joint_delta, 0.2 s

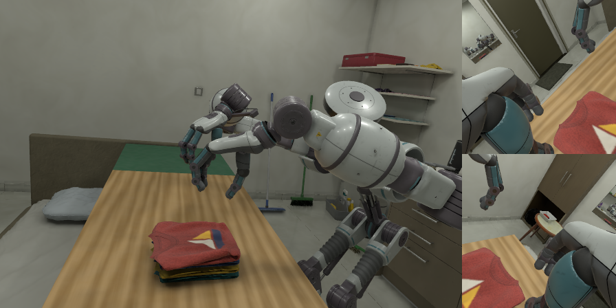R joints 137 36 -78 100 63 -77 56, 847 -40 295, 18 5 -98, 97 17 19, 49, tips 21 23 153, 30 93 154, 6 93 154. L joints 134 44 -75 78 100 -64 -10, 915 190 292, 11 -14 -98, -70 69 -18, 50, tips 22 -23 154, 30 -93 154, 6 -93 154. Torso joints 273. Base. Camera 1315 823 551, -55 -81 -22, -84 54 11

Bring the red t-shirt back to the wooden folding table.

R467537493527452583472499t500500500i500500500 L451504528481535551408501t500500500m500500500 B500500500
